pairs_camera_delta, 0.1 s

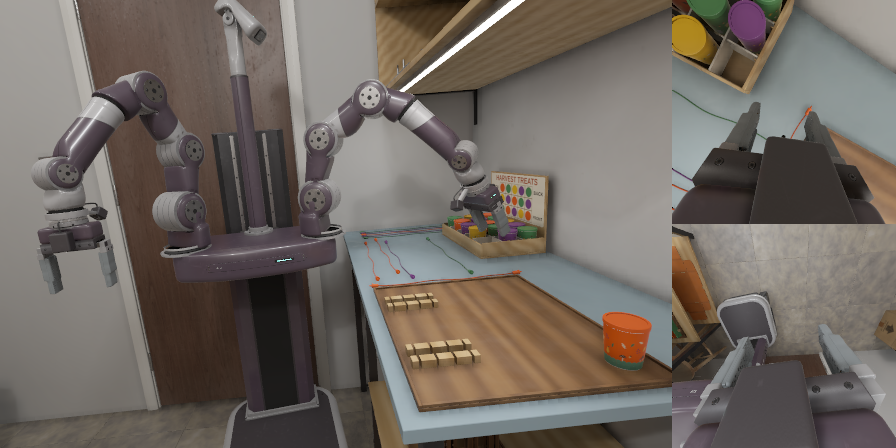R -521 122 715, 8 98 20, -98 11 -15, 94. L 428 11 943, 49 81 32, 37 14 -92, 65. Base. Camera 347, -8 -98 -20

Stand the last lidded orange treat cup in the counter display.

R: position x=+0 y=+0 z=+0 rotation rx=+0.1 ry=+0.0 rz=+0.0 | L: position x=-2 y=+12 z=-58 rotation rx=+0.3 ry=+7.5 rz=+0.5 | base forward=+0 left=+0 turn_left=+0.0
